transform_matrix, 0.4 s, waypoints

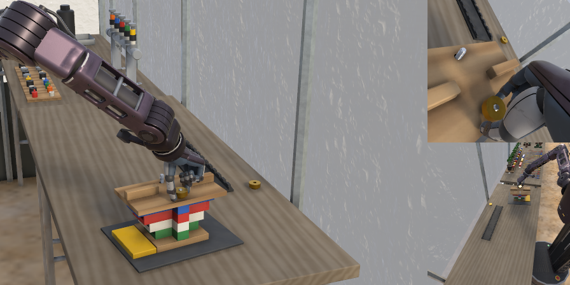R 308 -511 124, 0 0 -100, 94 33 0, 18, tips 12 18 105, 12 61 105, 6 36 61, -8 34 54, -18 33 49. Base. Camera -357 -1494 676, 57 75 -35, 80 -60 2
matrix: -0.329 0.944 -0.002 0.308 0.944 0.329 -0.002 -0.511 -0.001 -0.002 -1.000 0.124; gripper: 0.018; thumb: 0.012 0.018 0.105; index: 0.012 0.061 0.105; middle: 0.006 0.036 0.061; ring: -0.008 0.034 0.054; little: -0.018 0.033 0.049
base: 0.000 0.000 0.000

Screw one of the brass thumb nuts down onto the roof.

matrix: -0.765 0.644 -0.003 0.310 0.644 0.765 0.003 -0.509 0.004 0.001 -1.000 0.126; gripper: 0.000; thumb: 0.016 0.051 0.091; index: 0.017 0.029 0.091; middle: 0.006 0.036 0.059; ring: -0.008 0.034 0.052; little: -0.017 0.033 0.048
